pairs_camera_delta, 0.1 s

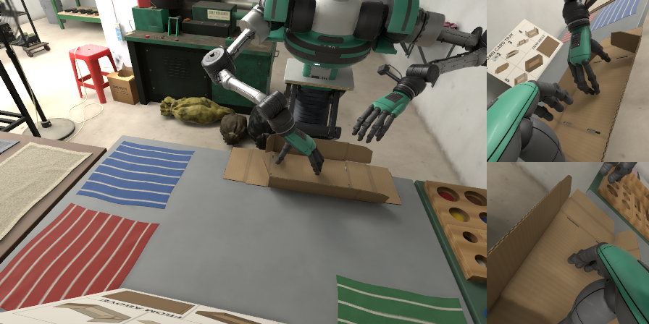R 168 6 835, -6 76 64, 99 15 -7, 96, tips 15 -12 123, 21 104 125, 4 106 125, -12 107 121, -28 102 103. L 376 -90 817, -26 83 50, 77 -13 62, 81, tips 2 1 123, 28 -94 125, 4 -96 130, -17 -89 126, -36 -80 110. Base. Camera 1357, 5 -76 -65

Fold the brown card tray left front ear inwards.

R: position x=+0 y=+1 z=+0 thumb thumb_x=+0 thumb_y=+0 thumb_z=+0 index index_x=+0 index_y=+1 index_z=-1 middle middle_x=+0 middle_y=+0 middle_z=+0 ring ring_x=+0 ring_y=+0 ring_z=+0 little little_x=+0 little_y=+2 little_z=-1 | L: rotation rx=-0.5 ry=-0.7 rz=+0.0 grip=-20 thumb thumb_x=+1 thumb_y=-5 thumb_z=+0 index index_x=-2 index_y=+16 index_z=+0 middle middle_x=+0 middle_y=+17 middle_z=-1 ring ring_x=+2 ring_y=+16 ring_z=-1 little little_x=+6 little_y=+13 little_z=+0 | base forward=+0 left=+0 turn_left=+0.0
